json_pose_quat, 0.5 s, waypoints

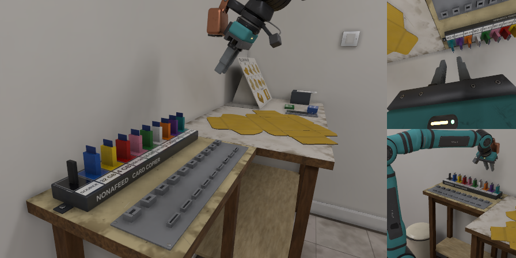R 644 -176 230, 51 0 -86, 0 100 0, 26. Camera 415 482 258, 41 -87 -29, -90 -44 4
{"arm": {"position": [0.644, -0.176, 0.230], "rotation": [0.263, 0.000, 0.965, 0.002], "gripper": 0.026}}

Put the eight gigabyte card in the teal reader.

{"done": true}
